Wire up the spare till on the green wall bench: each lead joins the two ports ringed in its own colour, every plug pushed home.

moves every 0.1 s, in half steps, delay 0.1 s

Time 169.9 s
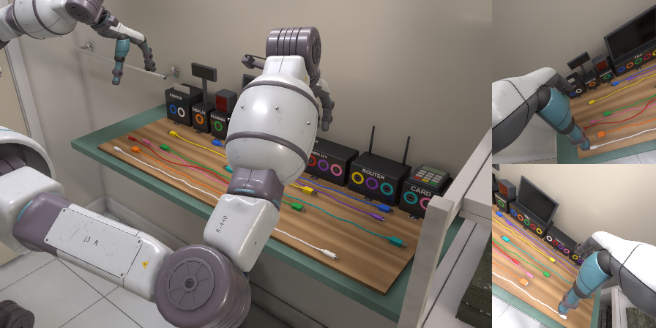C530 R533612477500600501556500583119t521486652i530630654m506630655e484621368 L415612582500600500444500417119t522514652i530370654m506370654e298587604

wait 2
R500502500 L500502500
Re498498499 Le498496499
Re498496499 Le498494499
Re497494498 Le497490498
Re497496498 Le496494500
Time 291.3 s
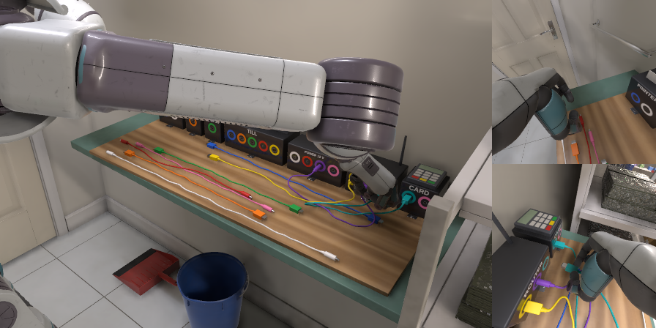C530 R581666488511594532573515433002t526543633i527574634m509556578e535558389 L400645589515596523582501443011t524464633i526419635m508446593e322537584

Rt501509495i501491496
R500502500t501508496i501493497
R501502503
R501502503m500500501
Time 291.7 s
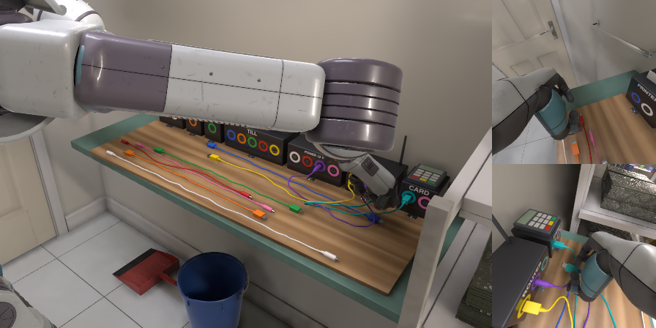C530 R581666487511594533573515433002t526543633i527574635m509556577e535558389 L400644589515596524582501443011t524464633i526419635m508446593e322537584

hold
hold
hold
hold
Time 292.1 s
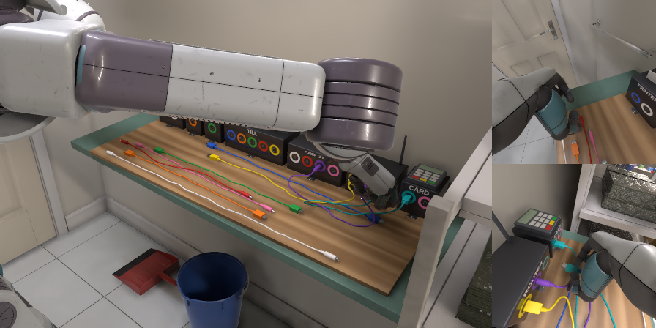C530 R581666488511594532573515433002t526543633i527574635m509556578e535559389 L400644589515596524582501443011t524464633i526419635m508446593e322537584

hold
hold
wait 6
R508502510495492492500
R515504521492484486500
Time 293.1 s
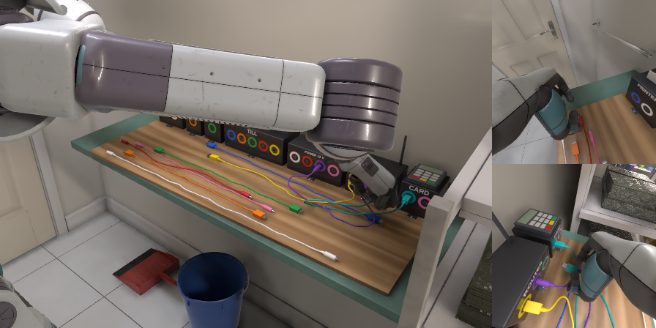C530 R581666488511594532573514433002t526543633i527574635m509556578e535559390 L400644589515596524582501443011t524464633i526419635m508446593e322537584

R518506528489478484500
R519506526491480485500
R516504524495488490500
R514502516t500508496
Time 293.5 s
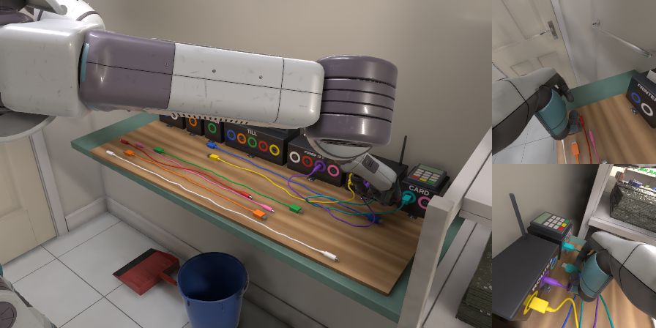C530 R585667493517594528582502443002t526543633i527574635m509556578e535560396 L400645589515596524582501443011t524464633i526419635m508446593e322537584

R510500511t500509496i502491496
R506500509501500498500
hold
hold
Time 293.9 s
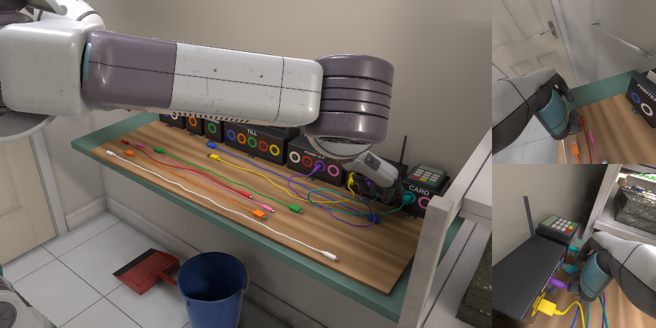C530 R587667495518594528583500444002t524543633i527574635m509556578e535560398 L400644589515596524582501443011t524464633i526419635m508446593e322537584

hold
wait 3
R500498500
hold
hold
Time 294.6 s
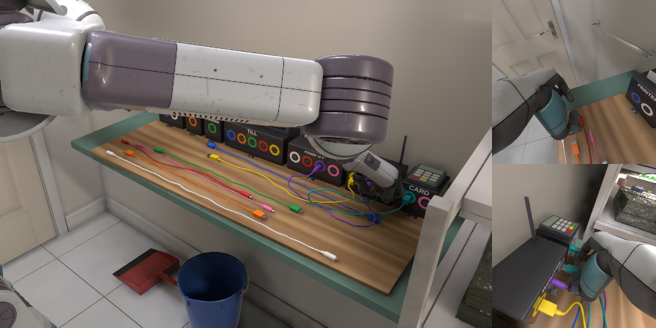C530 R587667495519594528583500444002t524543633i527574635m509556578e535560397 L400645589515596524582501443011t524464633i526419635m508446593e322537584

hold
hold
R500500500504510498500
R502502501506518494500
R503502507506516494500
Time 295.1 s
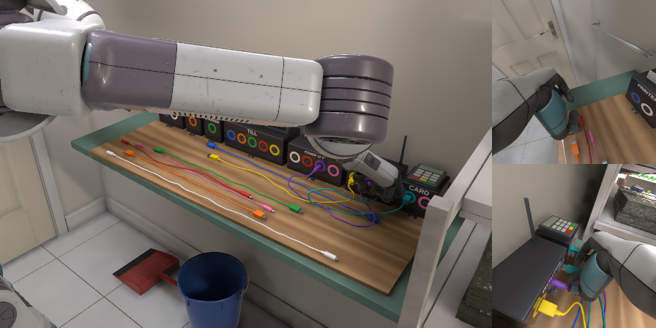C530 R587667495521594529580500440002t524543633i527574635m509556578e535561398 L400644589515596524582501443011t524464633i526419635m508446593e322537584

R507500511
R507500511t503511495i502488494
Rt503513494i502486493
Rt504515493i503484492
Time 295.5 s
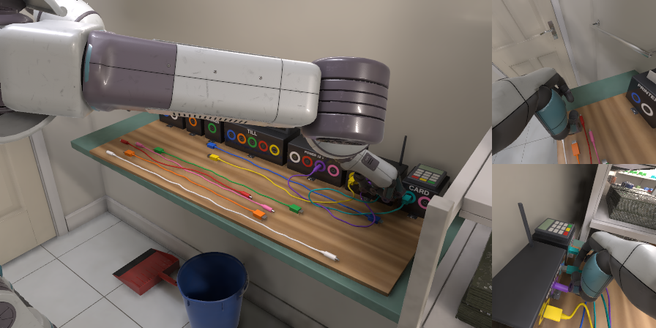C530 R588667496524593529577500436002t522543632i528574635m509556578e535562400 L400644588515596524582501443011t524464633i526419635m508446593e322537584

Rt504517492i503482491
Rt505519491i503481489
Rt505520490i500480488
hold
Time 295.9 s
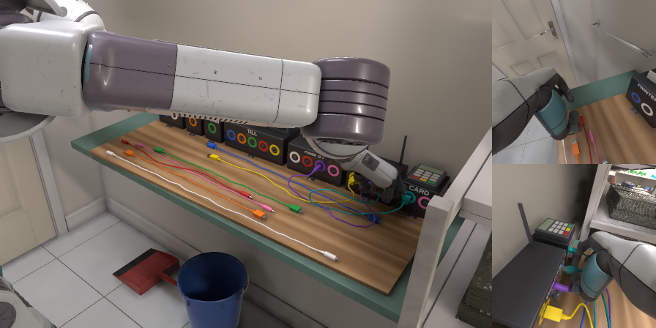C530 R588667496524593529577500436001t522544632i530574636m509556578e535562400 L400644589515596524582501443011t524464633i526419635m508446593e322537584

hold
hold
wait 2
R495502497
R490502489500502500500
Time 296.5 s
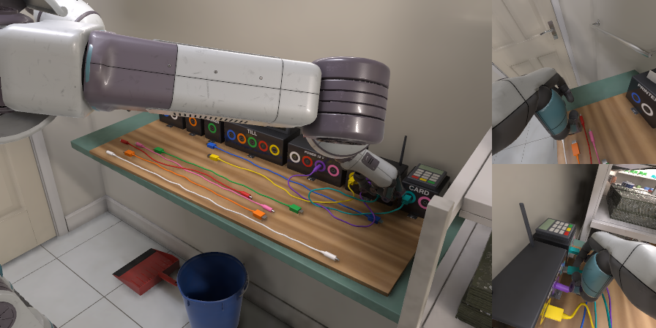C530 R588667496524593529577500436001t521544633i527574636m509556578e535562400 L400644589515596524582501443011t524464633i526419635m508446593e322537584

R493500493506514501500t506519490i504481488e502496501
R501496503512524503500t505515493i503485491m500500499
R505496508511520502500t504513494i502487493
Rt503510496i502489495
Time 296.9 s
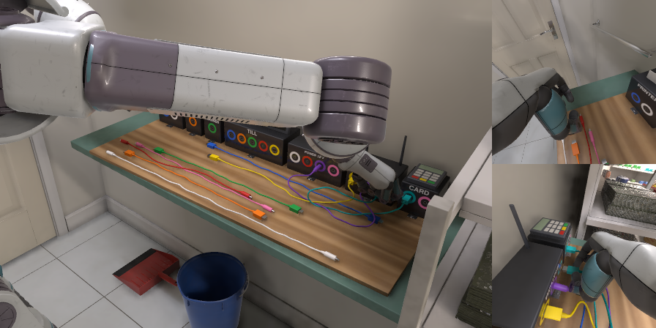C530 R587667495526591532570505429001t522543633i527574636m509556578e535562400 L400644589515596524582501443011t524464633i526419635m508446593e322537584

hold
Rm500500501
hold
hold
R500500500500492504500
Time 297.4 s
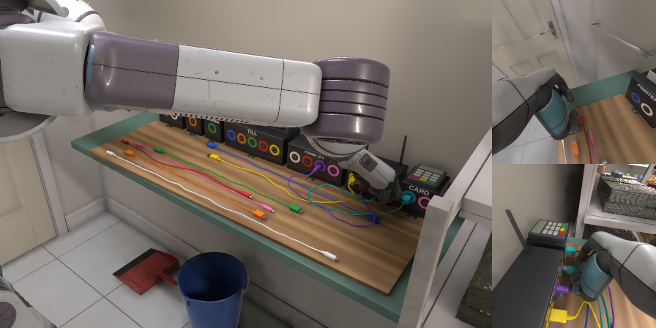C530 R587667496527591532569506427002t522543633i527574636m509556578e535562401 L400644589515596524582501443011t524464633i526419635m508446593e322537584

R500498500500486507500
R503496499499490506500t503512495i502488494
R502498501t503511495i502489494
R502502504
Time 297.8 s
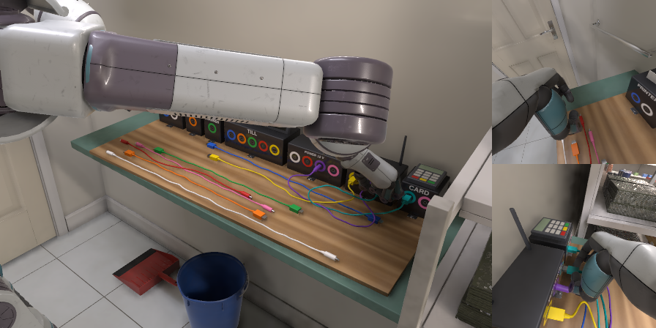C530 R587666496521592533573508432002t522543633i527574636m509556578e535561399 L400644589515596524582501443011t524464633i526419635m508446593e322537584

R504502505
R505500508
R506500506
R504500505t503512495i502488494
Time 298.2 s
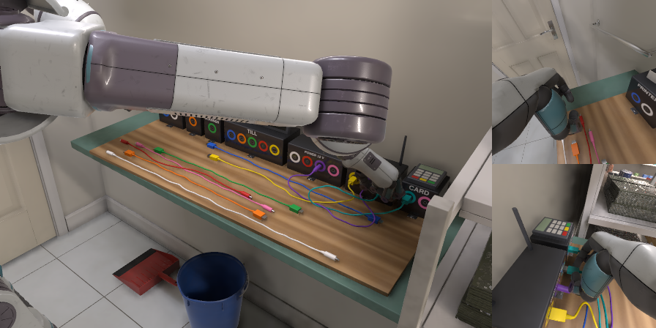C530 R588667497521592533573508432002t522543633i527574636m509556578e535561400 L400645589515596524582501443011t524464633i526419635m508446593e322537584

Rt504514494i503486493
Rt505516493i503484491
Rt505518492i503482490
R501500505t506521489i504479487
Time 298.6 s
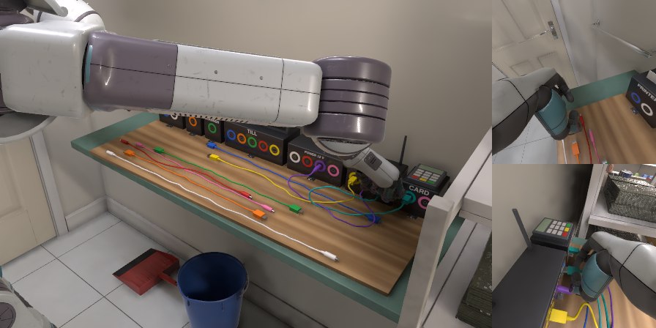C530 R588667497521592533573508432001t521543633i527574636m509556578e535561400 L400644589515596524582501443011t524464633i526419635m508446593e322537584

R500502507t507525486i506475484
R501502510498498496500t507526485i506475483
R505502515
R509502520
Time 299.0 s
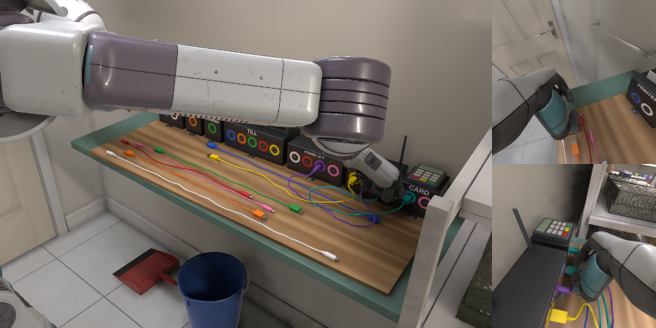C530 R588667497523592532573506432001t521544633i527574636m509556578e535562401 L400644588515596524582501443011t524464633i526419635m508446593e322537584

R511502523500500500500
R511502523
R511504521
hold
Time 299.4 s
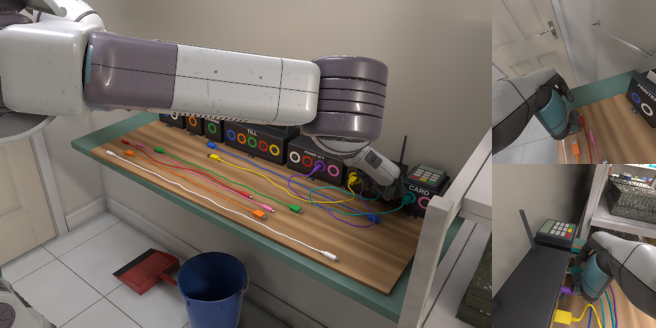C530 R590666499523592532573506432000t518544632i526574636m509556578e535562403 L400644588516596524582501443011t524464633i526419635m508446593e322537584

R501504510
R496504502
R496504502
hold
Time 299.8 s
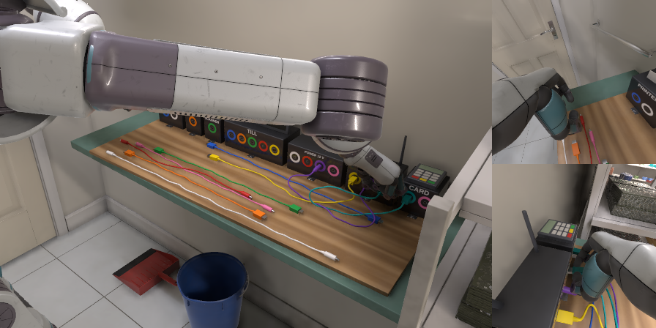C530 R590666499523592532573506432001t520544632i526574636m509556578e535562402 L400644589515596524582501443011t524464633i526419635m508446593e322537584

hold
hold
R500504504
hold
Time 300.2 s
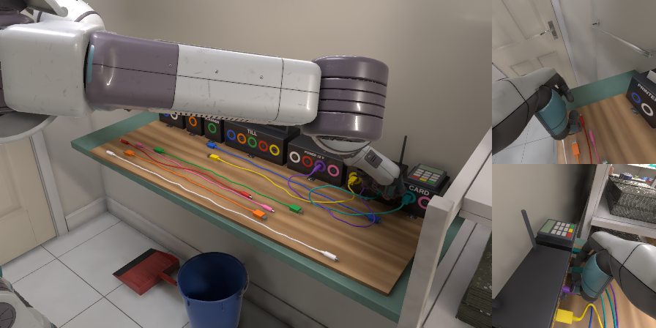C530 R590666499523592532573506432001t520544633i526574636m509556578e535562402 L400644589515596524582501443011t524464633i526419635m508446593e322537584

hold
hold
R487498490498502499500t507525486
R476492474498508499500t506524487i505476484
R467476461499520497500
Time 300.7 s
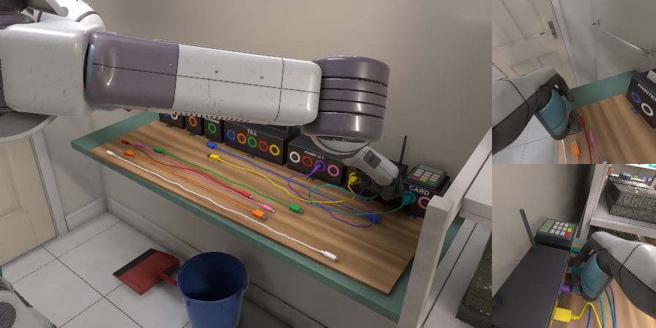C530 R587666496524592531572505430001t521544633i527574636m509556578e535561400 L400645589515596523582501443011t524464633i526419635m508446593e322537584

R464462455500530496500t506523488i505477486
R462468447499536497500
R462488439499538497500t505522488e501496487
R466504437499540497500i505478486
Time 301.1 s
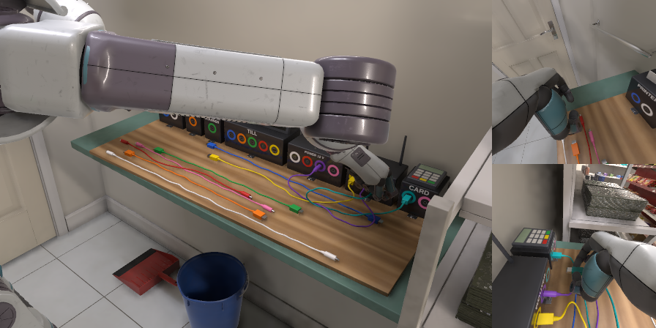C530 R580660486532591526554504416001t520544633i526574637m509556578e536560395 L400644589515596524582501443011t524464633i526419635m508446593e322537584

R467510435497540498500
R467512435497540498500t506521488
R465512434497538498500
R465512434497538498500
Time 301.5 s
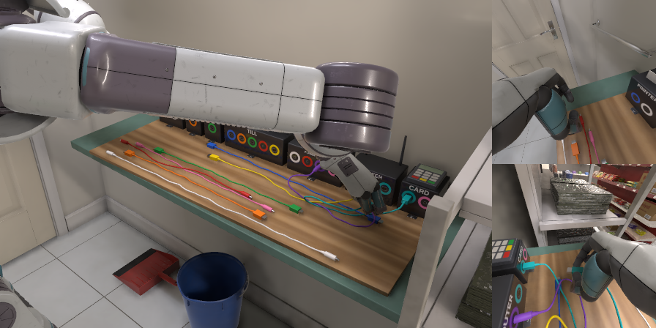C530 R574662472540591515529503404001t520544633i526574637m509556578e535562392 L400645589515596523582501443011t524464633i526419635m508446593e322537584

R467514435497540498500
R470528442497540498500
R476542450497538498500
R485554470497536498500
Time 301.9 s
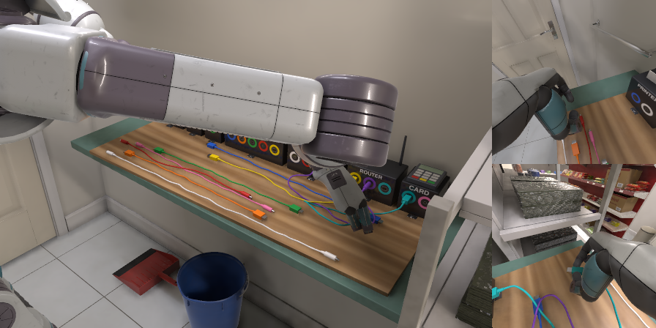C530 R568667460544590502503501400001t520544633i526574637m509556578e535566390 L400644589515596524582501443011t524464633i526419635m508446593e322537584

R493558489497534498500t505520489i504479487e494532541
R497552501498528499500
R499538502498520499500t505521489i504478486
R500520500
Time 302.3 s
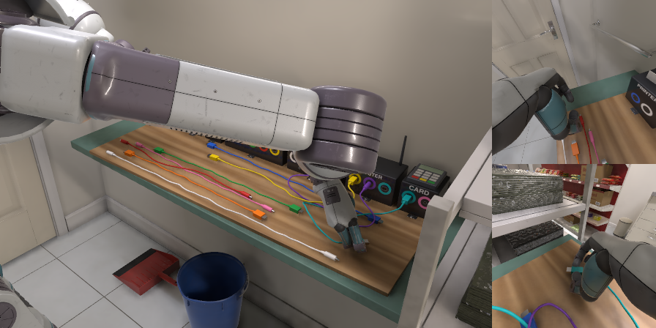C530 R567678458544589492483499401000t521544633i529573637m509556578e533572398 L400645589515596524582501443011t524464633i526419635m508446593e322537584

Rt504518491i501482489
Rt504514493i501485491m500500499
R500502500499500502500t503510496i500489494
R500502500t503511495
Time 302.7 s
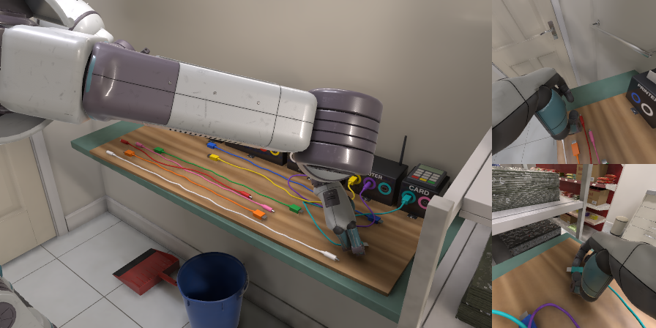C530 R567678458544589491482499402001t521544633i528574637m509556577e533573398 L400644589515596524582501443011t524464633i526419635m508446593e322537584

Rt503513494i501486492m500500501
R500500500t503515493i502484491
hold
hold
